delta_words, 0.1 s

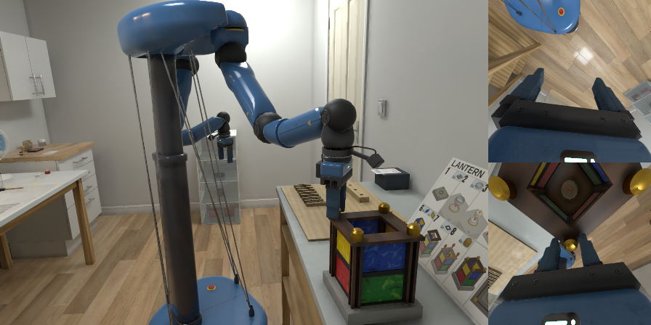R 205 307 731, 0 100 0, -52 0 -85, 38. L -121 410 1761, 0 100 0, -51 0 86, 94. Base. Camera 512, -1 24 97, 100 5 0

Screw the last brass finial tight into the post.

R up 5 L right 0 B500500500
